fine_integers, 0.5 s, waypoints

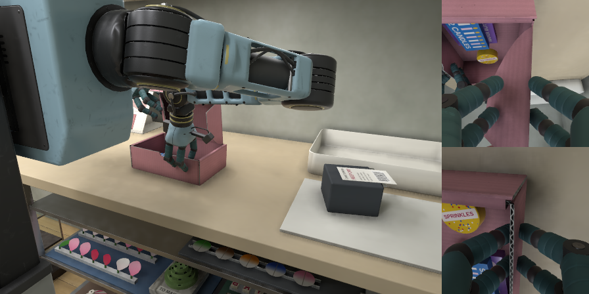R 372 -63 905, 20 17 -97, -98 1 -20, 0, tips 19 -4 129, 19 9 130, -19 7 130, -19 -6 131. L 509 102 1017, 7 -74 -66, 100 3 8, 22, tips 18 20 131, 19 -19 131, -19 -25 133, -19 20 131. Base. Camera -280 -494 1223, 85 40 -33, 43 -90 1
37219,-6262,90469,-20465,20224,-321,0,1871,-401,12936,1857,887,13007,-1857,658,12982,-1857,-565,13087,50910,10207,101748,17057,16878,-6788,2245,1830,1981,13110,1857,-1884,13106,-1857,-2473,13300,-1857,1967,13116,0,0,0

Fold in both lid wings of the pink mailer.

37218,-6201,90527,-20588,20081,-370,0,1841,1381,11909,1857,-2395,10664,-1857,-2747,10377,-1857,3279,9874,51027,9683,101776,17060,16877,-6806,782,1825,1389,12914,1857,-972,12806,-1857,-1115,12849,-1857,1067,12817,-1,-10,-2
